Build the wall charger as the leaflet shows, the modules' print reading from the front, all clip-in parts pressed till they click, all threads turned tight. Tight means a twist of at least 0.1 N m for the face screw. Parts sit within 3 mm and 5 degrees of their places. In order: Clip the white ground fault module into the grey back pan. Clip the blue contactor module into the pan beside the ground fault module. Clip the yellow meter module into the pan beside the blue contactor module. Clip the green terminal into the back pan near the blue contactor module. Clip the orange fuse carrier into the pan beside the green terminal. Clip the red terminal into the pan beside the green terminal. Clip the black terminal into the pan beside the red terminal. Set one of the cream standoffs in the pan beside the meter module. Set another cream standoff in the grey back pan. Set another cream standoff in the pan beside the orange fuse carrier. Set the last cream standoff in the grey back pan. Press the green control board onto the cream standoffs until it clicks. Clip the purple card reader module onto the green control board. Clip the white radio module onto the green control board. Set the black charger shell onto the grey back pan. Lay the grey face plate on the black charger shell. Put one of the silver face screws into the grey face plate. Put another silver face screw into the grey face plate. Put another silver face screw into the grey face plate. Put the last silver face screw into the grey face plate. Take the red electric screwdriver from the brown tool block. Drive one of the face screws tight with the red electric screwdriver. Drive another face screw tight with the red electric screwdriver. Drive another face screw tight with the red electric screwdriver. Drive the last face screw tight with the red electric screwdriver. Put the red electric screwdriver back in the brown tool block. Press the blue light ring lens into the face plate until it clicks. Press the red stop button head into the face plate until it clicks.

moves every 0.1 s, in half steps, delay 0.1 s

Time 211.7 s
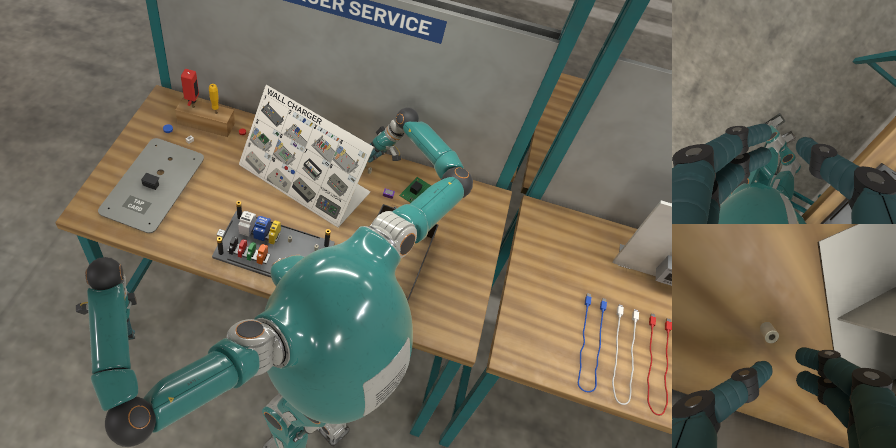C555 R568926612458591499428466440020t500481646i512518647m488518647e625868545 L412858415500600500476500597021t500519646i512481646m488482647e434821347

R501494498503470479500
R500494496503470479500
R503496495506470478500
R503496495507470481500
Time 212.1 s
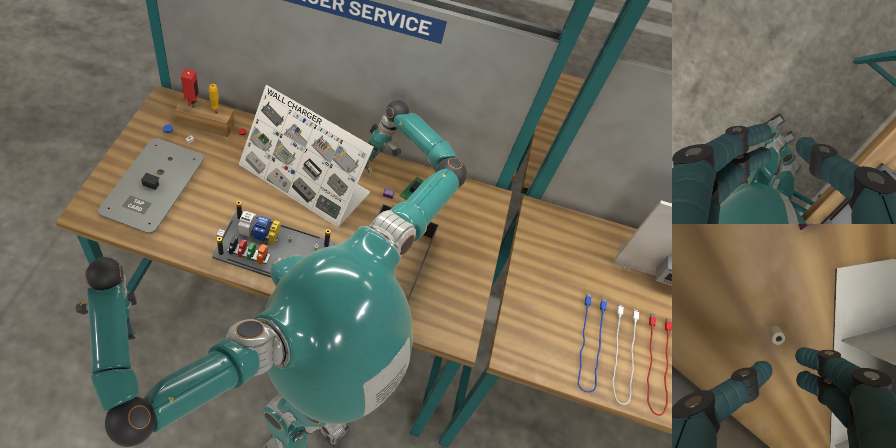C555 R569924611474596493439478424020t500481646i512518647m488518647e620864550 L412858415500600500477500597021t500519646i512481646m488482647e434821347

R503496495507470481500
R503496495510472480500
R505496494509474482500
R505494494508474484500e500492500
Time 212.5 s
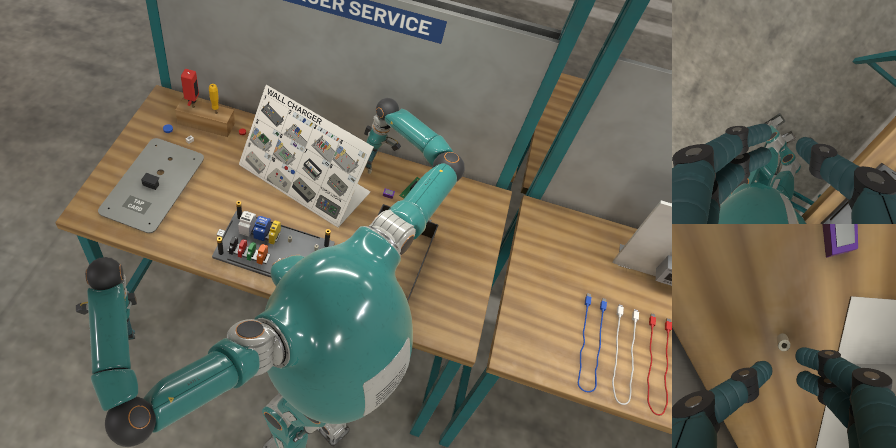C555 R570924610490599495455491411020t500481646i512518647m488518647e618860552 L412858415500600500477500597021t500519646i512481646m488482647e434821347

R503496495508480488500
R502498496505488494500
hold
R500498500500498500500
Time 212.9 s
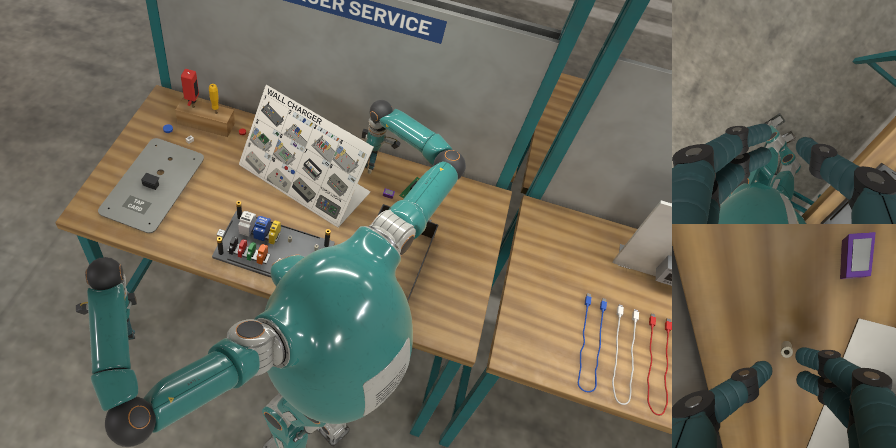C555 R571923609500600500469500405020t500481646i512518647m488518647e619858552 L412858415500600500476500597021t500519646i512481646m488482647e434821347

hold
hold
R503512499
R504524500
